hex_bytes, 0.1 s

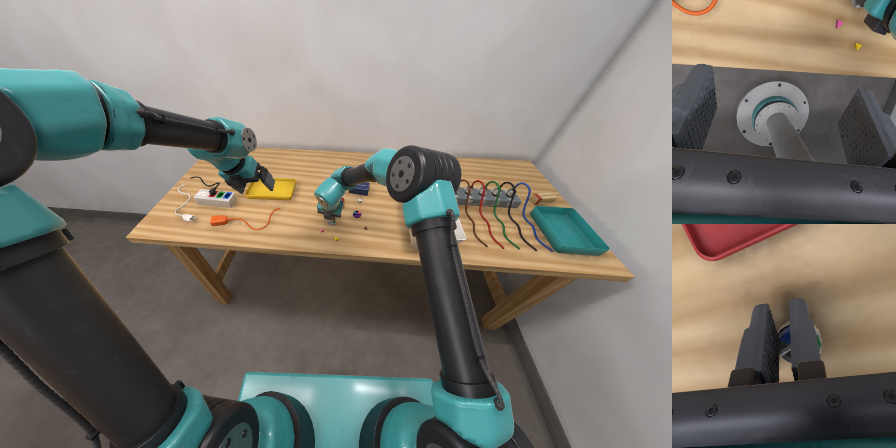R -20 670 671, 2 92 40, 97 7 -21, 12. L -248 430 557, 25 92 31, 97 -22 -13, 94. Camera 700, 0 74 68, 100 0 0

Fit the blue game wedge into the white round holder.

7F97FC8117BF78B7EDE07800800800800800800000
